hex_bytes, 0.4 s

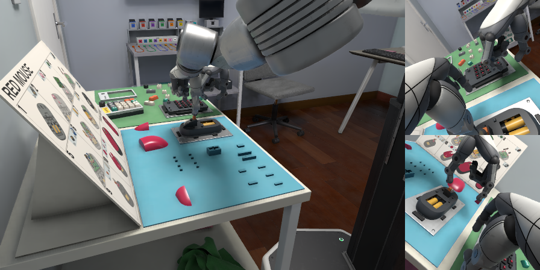R 31 304 893, -11 99 -13, -86 -16 -49, 20, tips 16 26 122, 17 76 123, 7 47 80, -11 43 71. L -34 281 785, 5 98 17, 42 14 -90, 47, tips 12 -8 133, 16 -94 134, 7 -47 80, -11 -43 71. Base. Camera 363, 0 44 90, 100 0 0

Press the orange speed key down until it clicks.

800800800800800800CEA80080080080080080080080080080080080081F7678197D78198418B38007EF804800800800800800800800800800800800800
